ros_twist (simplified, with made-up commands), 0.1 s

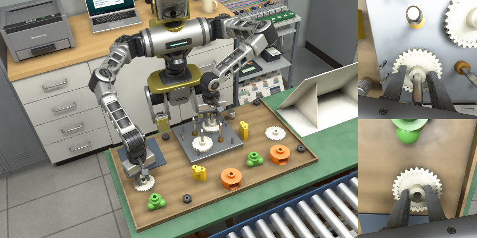R 588 -291 32, 0 0 -100, 37 -93 -1, 25. L 415 41 67, 0 0 -100, -15 -99 0, 37. Base. Camera 1457 -288 1065, -74 14 -66, 26 96 -9

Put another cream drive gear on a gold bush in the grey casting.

right_twist: {linear: {x: -0.005, y: 0.002, z: 0.052}, angular: {x: 0.00, y: 0.00, z: 0.00}}
right_gripper: {position: 0.014}
left_twist: {linear: {x: -0.001, y: 0.000, z: 0.060}, angular: {x: 0.00, y: 0.00, z: 0.00}}
left_gripper: {position: 0.037}
cmd_vel: {linear: {x: 0.000, y: 0.000}, angular: {z: 0.00}}
